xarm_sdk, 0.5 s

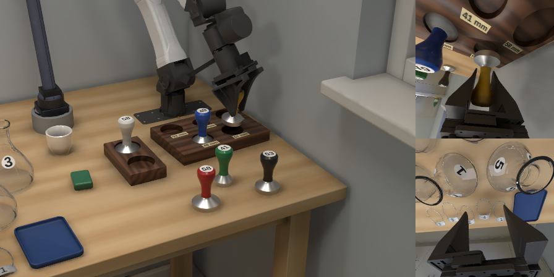R 398 -301 920, -1 -2 -100, -7 100 -2, 75. L 274 360 884, 48 24 -84, -42 91 2, 32. Camera 1532 -407 1568, -78 43 -46, 48 88 1
right.set_servo_cartesian([397.9, -300.8, 920.0, -178.6, -0.8, -176.0])
right.set_gripper_position(850)
left.set_servo_cartesian([274.1, 360.5, 883.8, 178.6, 32.4, -156.1])
left.set_gripper_position(360)

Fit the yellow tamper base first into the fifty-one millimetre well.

right.set_servo_cartesian([397.9, -300.8, 920.0, -178.6, -0.8, -176.1])
left.set_servo_cartesian([277.2, 357.5, 867.7, 179.7, 32.8, -157.3])
left.set_gripper_position(246)
